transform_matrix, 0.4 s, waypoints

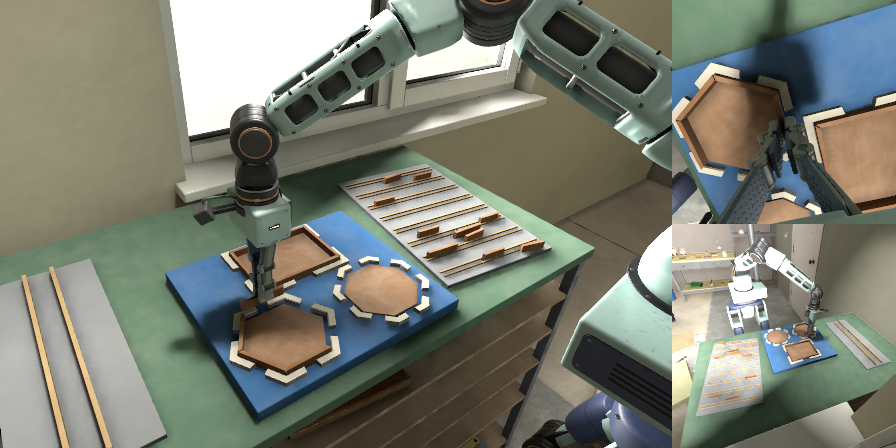R 527 317 81, 0 0 -100, 100 -9 0, 5. Base. Camera -1 645 620, 61 -57 -55, -66 -75 4
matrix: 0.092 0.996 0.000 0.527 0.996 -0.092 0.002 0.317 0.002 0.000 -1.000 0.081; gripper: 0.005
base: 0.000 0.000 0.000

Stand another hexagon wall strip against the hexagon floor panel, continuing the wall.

matrix: 0.083 0.997 0.005 0.527 0.997 -0.083 -0.005 0.315 -0.004 0.006 -1.000 0.068; gripper: 0.000
